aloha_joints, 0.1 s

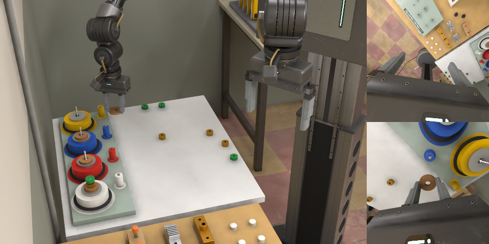R joints 74 79 -108 96 -56 -6 -94, 350 -579 103, 0 1 -100, 35 -94 -1, 38. L joints 126 6 -126 73 -71 43 152, 603 142 468, 0 0 -100, 0 -100 0, 110. Torso joints 934. Base. Camera 1431 542 1041, -66 -51 -54, -60 80 -3
[2.196, 0.111, -2.202, 1.271, -1.242, 0.750, 2.655, 1.00, 1.284, 1.377, -1.892, 1.682, -0.979, -0.111, -1.647, 0.35, 0.934, 0.000, 0.000, 0.000]

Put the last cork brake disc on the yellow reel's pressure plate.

[2.195, 0.110, -2.204, 1.269, -1.242, 0.751, 2.653, 1.00, 1.370, 1.346, -1.946, 1.483, -1.002, 0.003, -1.780, 0.29, 0.934, 0.000, 0.000, 0.000]
